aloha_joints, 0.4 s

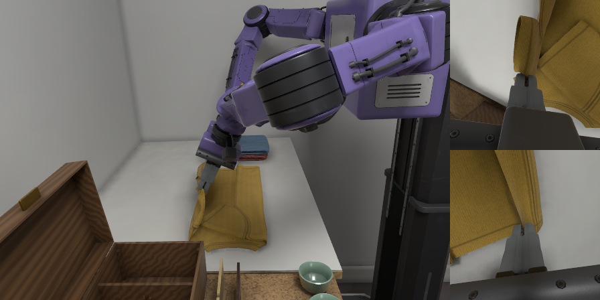R joints 103 42 38 116 29 53 -5, 481 -203 849, 43 -1 -90, 90 -1 43, 2. L joints 82 44 73 121 22 85 153, 466 114 915, 43 -1 -90, -90 1 -43, 3. Torso joints 827. Base. Camera 364 848 1289, 6 -93 -36, -100 -4 -5
[1.437, 0.763, 1.275, 2.112, 0.392, 1.476, 2.678, 0.03, 1.795, 0.725, 0.662, 2.019, 0.509, 0.930, -0.079, 0.03, 0.827, 0.000, 0.000, 0.000]

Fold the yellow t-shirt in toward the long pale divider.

[1.402, 0.787, 1.167, 2.287, 0.086, 1.579, 2.845, 0.04, 1.751, 0.753, 0.644, 2.099, 0.208, 1.040, 0.075, 0.03, 0.826, 0.000, 0.000, 0.000]
